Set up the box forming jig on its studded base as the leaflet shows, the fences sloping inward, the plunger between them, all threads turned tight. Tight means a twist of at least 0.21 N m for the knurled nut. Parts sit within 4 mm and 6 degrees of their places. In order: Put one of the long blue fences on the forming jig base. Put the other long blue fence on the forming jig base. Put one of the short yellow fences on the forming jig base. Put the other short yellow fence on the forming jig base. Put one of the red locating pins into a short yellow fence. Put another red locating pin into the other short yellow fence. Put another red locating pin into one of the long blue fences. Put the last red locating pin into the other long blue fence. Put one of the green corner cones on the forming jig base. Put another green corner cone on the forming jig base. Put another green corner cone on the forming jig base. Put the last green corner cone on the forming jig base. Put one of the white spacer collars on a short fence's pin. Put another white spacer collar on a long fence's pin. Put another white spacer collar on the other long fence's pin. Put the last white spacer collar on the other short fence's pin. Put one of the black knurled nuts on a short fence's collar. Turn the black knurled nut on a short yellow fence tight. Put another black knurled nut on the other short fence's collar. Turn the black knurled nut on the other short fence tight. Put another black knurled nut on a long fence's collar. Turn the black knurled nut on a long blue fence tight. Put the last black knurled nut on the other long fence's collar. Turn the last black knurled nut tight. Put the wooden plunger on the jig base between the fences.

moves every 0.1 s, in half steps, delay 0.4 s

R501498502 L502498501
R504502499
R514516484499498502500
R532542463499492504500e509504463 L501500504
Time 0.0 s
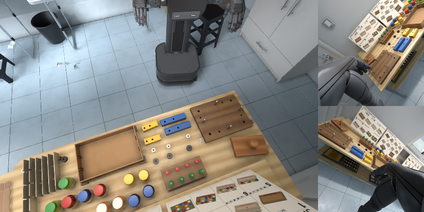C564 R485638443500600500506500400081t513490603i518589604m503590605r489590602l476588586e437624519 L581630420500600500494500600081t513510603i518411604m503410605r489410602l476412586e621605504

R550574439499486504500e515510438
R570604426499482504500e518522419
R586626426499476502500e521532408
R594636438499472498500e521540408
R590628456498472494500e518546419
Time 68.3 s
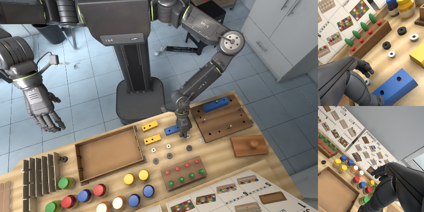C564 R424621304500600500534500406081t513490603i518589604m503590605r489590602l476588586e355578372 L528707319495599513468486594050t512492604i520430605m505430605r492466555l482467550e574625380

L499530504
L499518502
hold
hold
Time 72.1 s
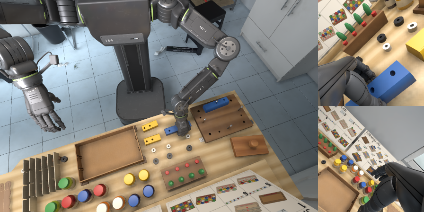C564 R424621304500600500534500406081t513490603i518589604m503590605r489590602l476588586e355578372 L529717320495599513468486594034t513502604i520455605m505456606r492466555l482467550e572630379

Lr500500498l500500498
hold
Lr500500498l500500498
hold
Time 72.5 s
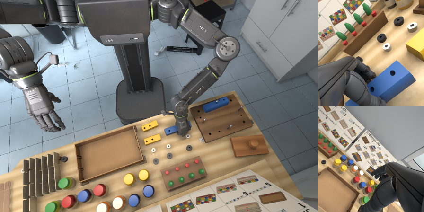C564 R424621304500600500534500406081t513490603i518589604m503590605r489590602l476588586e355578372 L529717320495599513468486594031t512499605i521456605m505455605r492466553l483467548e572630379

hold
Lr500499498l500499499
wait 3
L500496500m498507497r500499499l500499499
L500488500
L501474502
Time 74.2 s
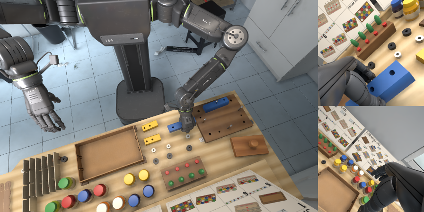C564 R424621304500600500534500406081t513490603i518589604m503590605r489590602l476588586e355578372 L534700320495599512468487594031t512499605i519456606m505455605r492464547l482465543e577622384

L622494508
L622496508
L622498509499500498500e512492538
L620500508
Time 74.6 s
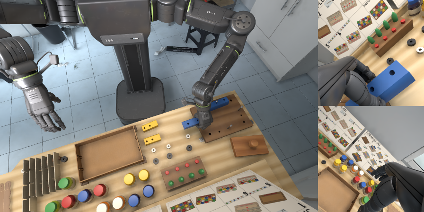C564 R424621305500600500534500406081t513490603i518589604m503590605r489590602l476588586e355578372 L552692321495599513468486594031t512499605i519456606m505455605r492464547l482465543e584617397

L616502507
L601508507t500481499i498511495m500507496
L578516507
L551516505
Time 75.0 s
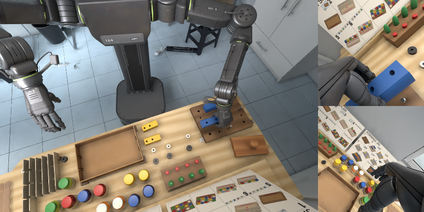C564 R424621304500600500534500406081t513490603i518589604m503590605r489590602l476588586e355578372 L574692322495599513468486594031t512499605i519456606m505455605r492464547l482465543e587617406

L524508504
L507502502
Lt503480500
hold
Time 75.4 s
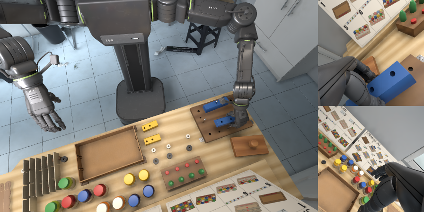C564 R424621304500600500534500406081t513490603i518589604m503590605r489590602l476588586e355578372 L592694323495599513468486594031t511499604i520456605m505455605r492464547l482465543e587617409

hold
hold
hold
L494496502
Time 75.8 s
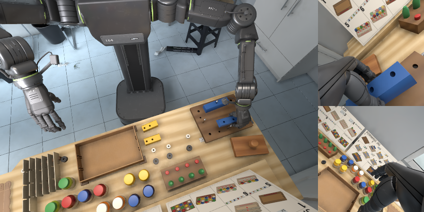C564 R424621304500600500534500406081t513490603i518589604m503590605r489590602l476588586e355578372 L594695323496599513468486594031t511499604i521456605m505455605r492464547l482465543e587617408

hold
hold
Lt504480500m499506497
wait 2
L498496501
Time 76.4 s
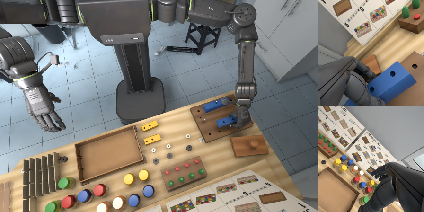C564 R424621304500600500534500406081t513490603i518589604m503590605r489590602l476588586e355578372 L593695323496599513468486594031t511499604i521456605m505455605r492464547l482465543e587617408

L499496496500498500500
L502498491
L502500491498496499500
L502500491
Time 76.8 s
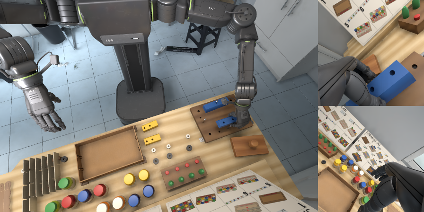C564 R424621304500600500534500406081t513490603i518589604m503590605r489590602l476588586e355578372 L593695323496599513468486594031t513499604i521456605m504455605r492464547l482465543e587617408

L502498491498496499500
L504498491498496499500
L504498491t501480500i496512495
L502500493499496498500
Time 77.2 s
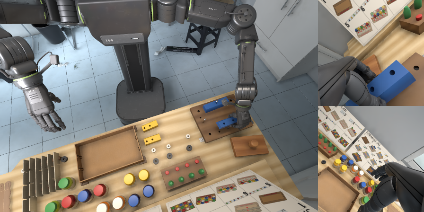C564 R424621304500600500534500406081t513490603i518589604m503590605r489590602l476588586e355578372 L594695322496599513467487593031t513499604i521456605m504455605r492464547l482465543e587617407

L499504496
L498508501
L498510501
L499510502
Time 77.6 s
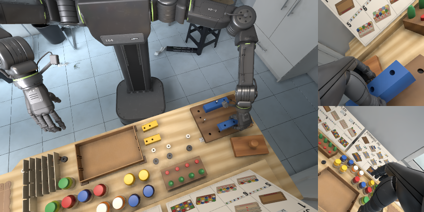C564 R424621304500600500534500406081t513490603i518589604m503590605r489590602l476588586e355578372 L595695320496599511464488593031t513499604i520456605m504455605r492464547l482465543e586618405

L499512502
L499512502t500481500m500505498
L498510501
L498510501
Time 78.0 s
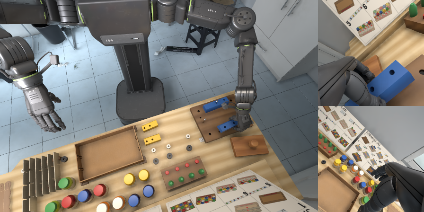C564 R424621304500600500534500406081t513490603i518589604m503590605r489590602l476588586e355578372 L595697319496599511463488592031t513499605i518456606m504455605r492464547l482465543e586618404

L499510502
L499510502
L499510502
L499510502
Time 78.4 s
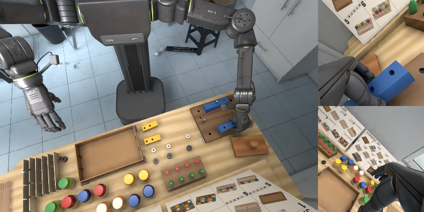C564 R424621304500600500534500406081t513490603i518589604m503590605r489590602l476588586e355578372 L595700319496599511463488592031t512499605i518455606m504455606r492464547l482465543e586619403

L499510502
L498512501
L498512501
L498510501
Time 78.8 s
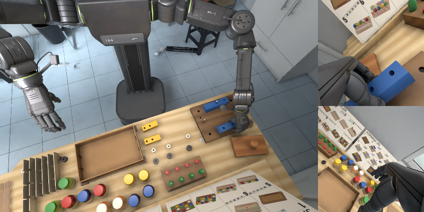C564 R424621304500600500534500406081t513490603i518589604m503590605r489590602l476588586e355578372 L595702319496599511463488592031t511499605i518455606m504455606r492464547l482465543e585620402

L499510502
L499510502
L499510502
L499510502e496502486
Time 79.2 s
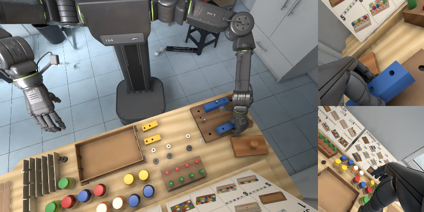C564 R424621304500600500534500406081t513490603i518589604m503590605r489590602l476588586e355578372 L595705319496599511463488592031t511499605i518455606m504455606r492464547l482465543e585621401

L499510502t500481500e496498491
L498510501
L498510501
L499510502
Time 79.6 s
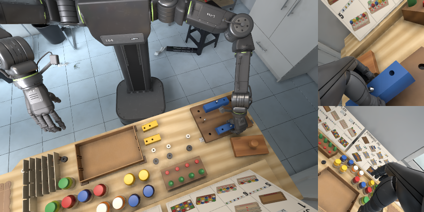C564 R424621304500600500534500406081t513490603i518589604m503590605r489590602l476588586e355578372 L595707319496599511463488592031t511499605i518455606m504455606r492464547l482465543e585622400

L499508502
L499506502
L499504502
L499504502
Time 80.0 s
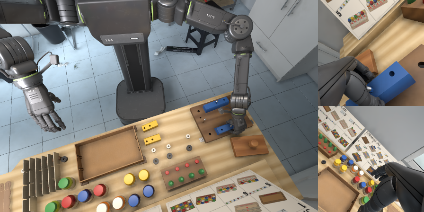C564 R424621304500600500534500406081t513490603i518589604m503590605r489590602l476588586e355578372 L595710319496599511463488592031t510499605i518456606m504455606r492464547l482465543e584622399

hold
L499504502
Lt503481500
hold
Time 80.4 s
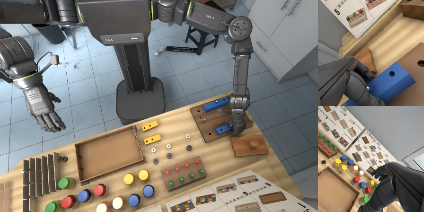C564 R424621304500600500534500406081t513490603i518589604m503590605r489590602l476588586e355578372 L595711319496599511463488592031t510499605i518456606m504455606r492464547l482465543e584623398

hold
L499498502
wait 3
L499498502
hold
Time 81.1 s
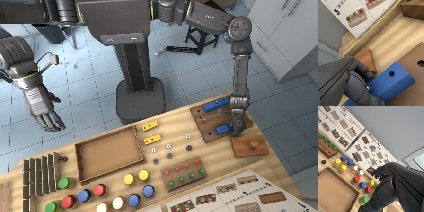C564 R424621304500600500534500406081t513490603i518589604m503590605r489590602l476588586e355578372 L595711319496599511463488592031t510499605i518456606m504455606r492464547l482465543e584623398

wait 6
Lt503485500i499510496m500504498
Lt501494500i500504498m500502499
Lt500501500i500499500m500499500
hold
Lt500501500i499498500m500498500
Lt500502500i500498500m500497500
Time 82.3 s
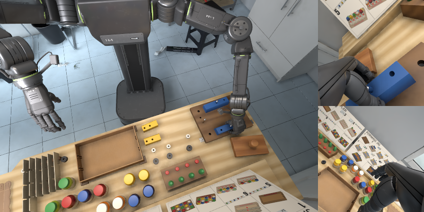C564 R424621304500600500534500406081t513490603i518589604m503590605r489590602l476588586e355578372 L595711319496599511463488592031t511499605i519456606m505455606r492464547l482465543e584623398

Lt500505500i499494500m500494500r500500501l500500501
Lt501507500i500487500m500487500
Lt502504500i501483500m500483500r500502505l500502504
Lt502500501i501481500m500482500r500501503l500501503
L499496502t501497501i501487500l501502503
L498484501t500496500m501495499r500500502l501501502
